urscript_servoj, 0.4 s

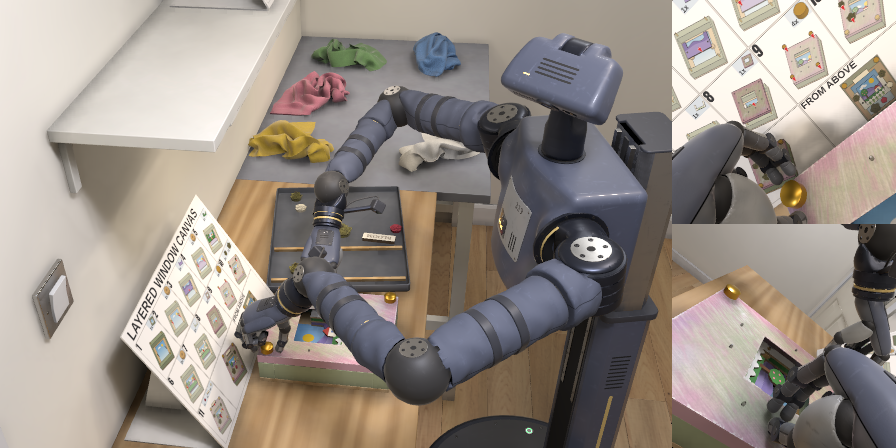R joints 70 58 -87 115 100 -33 -34, 452 -97 85, 8 25 -96, 24 93 26, 2, tips 15 39 124, 24 56 125, 6 56 126, -10 40 66, -21 39 60. L joints 84 28 -96 97 51 -61 62, 585 35 86, 0 0 -100, -95 32 0, 32, tips 15 -23 125, 24 -70 125, 6 -70 125, -10 -40 66, -22 -39 59. Torso joints 659. Base. Camera 554 1149 1165, -8 -81 -59, -99 11 -2
servoj([1.2244, 1.0208, -1.5229, 2.0081, 1.7513, -0.5831, -0.5862]) # right
rq_move(250) # right
set_thumb([0.015, 0.039, 0.124]) # right
set_index([0.024, 0.056, 0.125]) # right
set_middle([0.006, 0.056, 0.126]) # right
set_ring([-0.010, 0.040, 0.066]) # right
set_little([-0.021, 0.039, 0.060]) # right
servoj([1.4649, 0.4899, -1.6739, 1.6968, 0.8925, -1.0669, 1.0799]) # left
rq_move(169) # left
set_thumb([0.015, -0.023, 0.125]) # left
set_index([0.024, -0.070, 0.125]) # left
set_middle([0.006, -0.070, 0.125]) # left
set_ring([-0.010, -0.040, 0.066]) # left
set_little([-0.022, -0.039, 0.059]) # left
set_torso([0.659])
set_base([0.000, 0.000, 0.0000])

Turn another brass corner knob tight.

servoj([1.2028, 1.0143, -1.5332, 1.9913, 1.7537, -0.5751, -0.6094]) # right
rq_move(192) # right
set_thumb([0.015, 0.017, 0.127]) # right
set_middle([0.006, 0.057, 0.126]) # right
set_little([-0.022, 0.039, 0.060]) # right
servoj([1.4248, 0.2696, -1.6273, 1.5694, 0.8010, -1.6132, 1.7870]) # left
set_torso([0.658])
set_base([0.000, 0.000, -0.0003])
